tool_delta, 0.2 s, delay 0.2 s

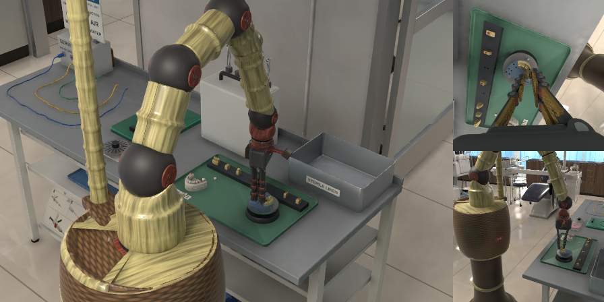R 103 1259 1713, -1 100 -1, -32 -1 -95, 17. Base. Camera 1355, 0 54 84, 100 0 0

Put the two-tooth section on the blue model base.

R501500504500500500492 B500500500
